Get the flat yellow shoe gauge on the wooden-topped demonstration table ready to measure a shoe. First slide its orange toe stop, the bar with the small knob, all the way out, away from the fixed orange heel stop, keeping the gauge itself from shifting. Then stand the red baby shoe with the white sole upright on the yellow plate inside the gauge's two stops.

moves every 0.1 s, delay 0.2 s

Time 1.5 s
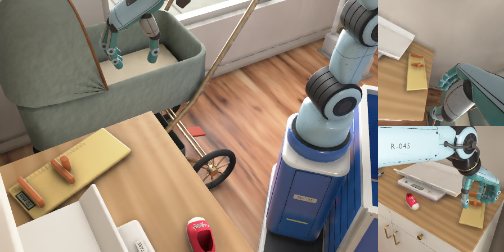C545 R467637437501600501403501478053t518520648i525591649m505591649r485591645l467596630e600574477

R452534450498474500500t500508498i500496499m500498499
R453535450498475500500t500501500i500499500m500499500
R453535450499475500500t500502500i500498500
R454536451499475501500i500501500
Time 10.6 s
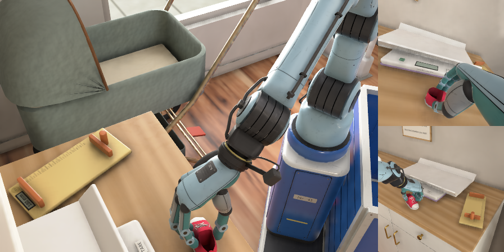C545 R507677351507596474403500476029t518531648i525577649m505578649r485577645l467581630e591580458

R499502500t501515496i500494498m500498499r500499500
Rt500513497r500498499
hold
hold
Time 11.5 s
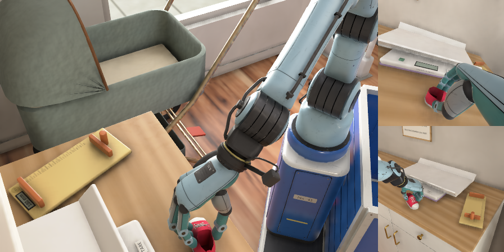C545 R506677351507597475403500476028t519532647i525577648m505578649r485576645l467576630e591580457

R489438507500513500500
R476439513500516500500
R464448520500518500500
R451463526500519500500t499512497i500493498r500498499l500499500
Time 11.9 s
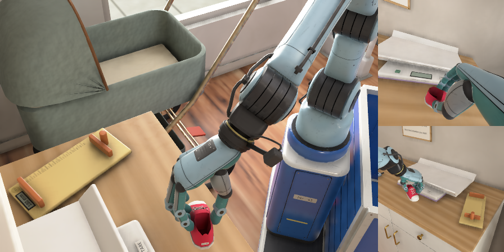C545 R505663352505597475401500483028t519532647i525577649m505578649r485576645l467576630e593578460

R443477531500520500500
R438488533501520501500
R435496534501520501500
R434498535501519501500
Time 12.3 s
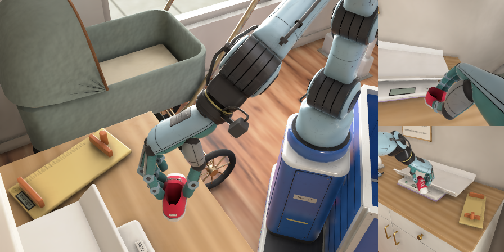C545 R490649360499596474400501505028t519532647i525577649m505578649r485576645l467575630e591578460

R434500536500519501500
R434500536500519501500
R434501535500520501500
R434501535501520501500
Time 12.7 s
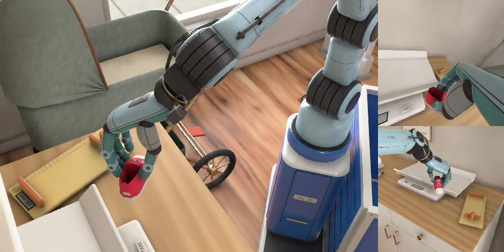C545 R470648370494597475403501525028t519532647i525577649m505578649r485576645l467575630e583580456

R434502535501520500500
R434506535501520500500
R435512534500520501500
R440525531500520501500
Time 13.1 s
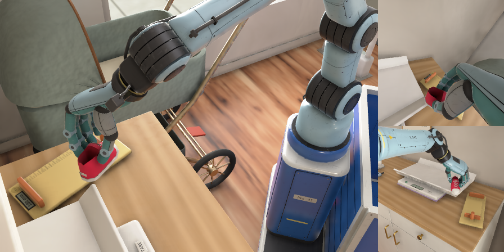C545 R452648380490597476409501542028t519532647i525577649m505578649r485576645l467575630e572583451

R447536528500519501500
R460543521501516501500
R472543515501512501500t498512497m500496498
R483535509501508501500
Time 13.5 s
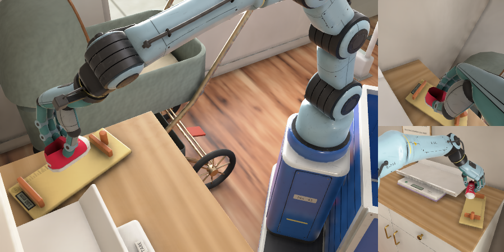C545 R433654389485597479420501560028t519532647i525577649m505578649r485576645l467575630e559590447

R490526505
hold
hold
R500502501
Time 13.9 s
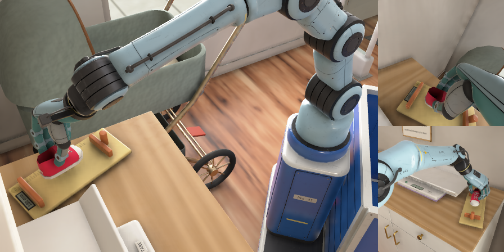C545 R426665393483597481427500568028t518531647i525577649m505578649r485576645l467575630e552594444

hold
hold
hold
R500502500
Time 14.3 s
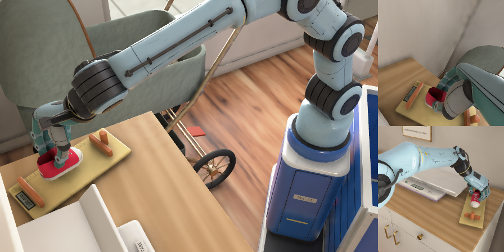C545 R425667394482597482427500569028t518531647i525577649m505578649r485576645l467575630e551595444

R500506500500499500500
R500511499
R500514499500498500500
R500515499
R500515500
R500512500
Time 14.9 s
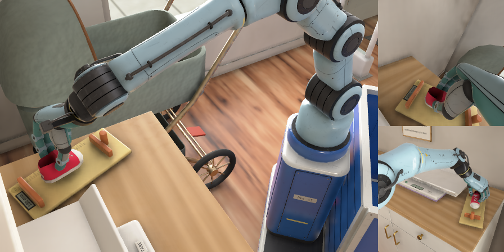C545 R425670394482597482427500568028t518531647i525577649m505578649r485576645l467575630e551595443

R500508500
R500504500
hold
hold
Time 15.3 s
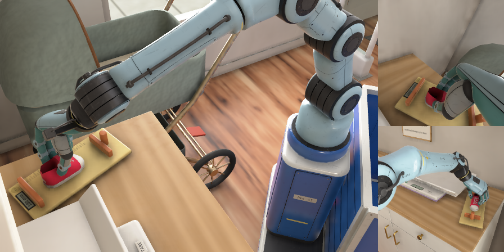C545 R425674393483597481426500567028t518531647i525577649m505578649r485576645l467575630e550596443

R500500500t499506499i499497499m500498500r500499500
Rt499500500i500499500m500499500r500500501
R500499500t500499500i500501500m500501500r500501500l500501500
R500497500
R500494500t500499500i500501500m500501500r500502499l500502500
R500489500i500501500m500502500r500502500l500502500
R500480500t500495500i500505500m500505500r500505500l500506500
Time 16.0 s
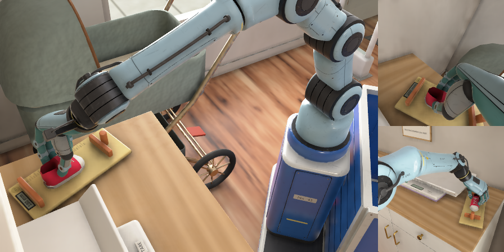C545 R425674393483597481426500567031t518530648i525578649m505579649r485577645l467576630e550596443

R501471500t500492500i500510500m500510500r500512500l500511500
R503458501t500489500i500513500m500512500r500513500l501514500
R508449503t500489500i500513500m500512500r500514500l500517500
R518443508t500489500i500512500m500511500r500512500l500515500
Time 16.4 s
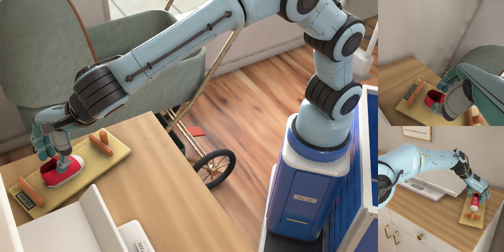C545 R425669393482597481426499567041t518525648i525583649m505584649r485583645l467582630e551595444

R530445514t500493500
R543453520
R552461524
R554469525
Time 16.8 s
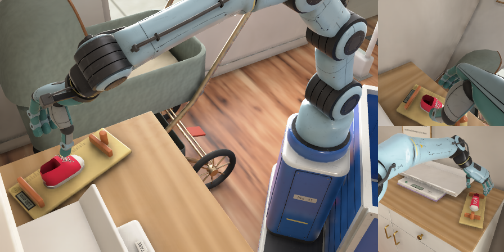C545 R429653395482597481426499567068t518513648i525599649m504599649r485599645l467602630e556591447

R551476524
R540483519
R529489514
R517494508500500499500
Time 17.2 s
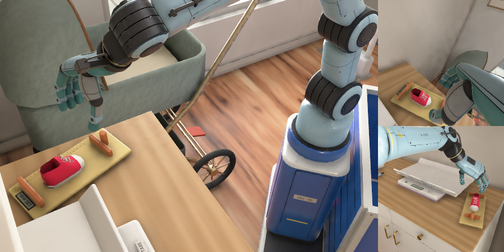C545 R445642402482596481426499567070t518511648i525600649m504599649r485600645l467602630e571583456

hold
hold
hold
hold
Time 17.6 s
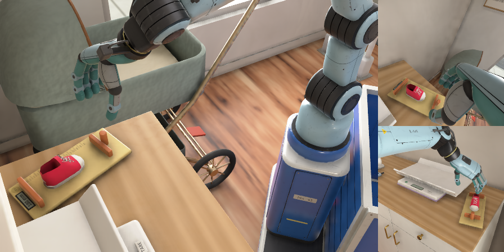C545 R452639406482597481426500567070t518511648i525600649m504599649r485600645l467602630e578580460

hold
hold
hold
hold
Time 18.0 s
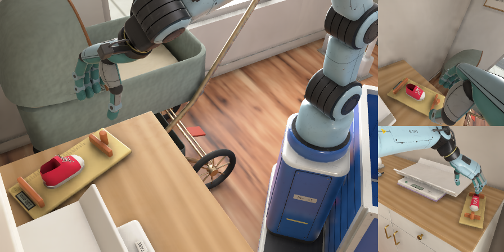C545 R452639406483597481426500567070t518511648i525600649m504599649r485600645l467602630e578580460

hold
hold
hold
hold
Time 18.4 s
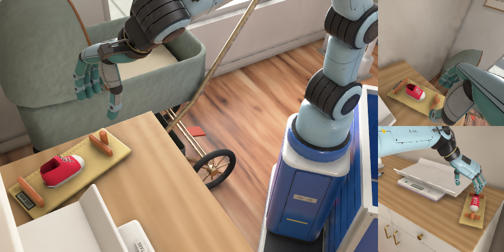C545 R452639406483597481426500567070t518511648i525600649m504599649r485600645l467602630e578580460

done
